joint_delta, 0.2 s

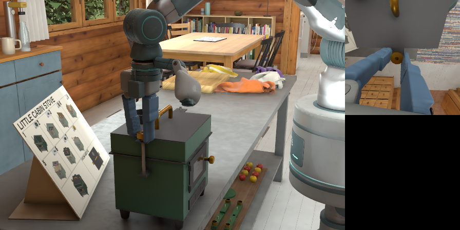R joints -32 45 76 0 58 -25, 590 349 256, 0 -1 -100, -84 54 0, 27. Torso joints 241. Base. Camera 479 1291 590, 5 -96 -29, -100 -5 0

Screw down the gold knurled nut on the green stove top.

R500503493503499814474 B500500500
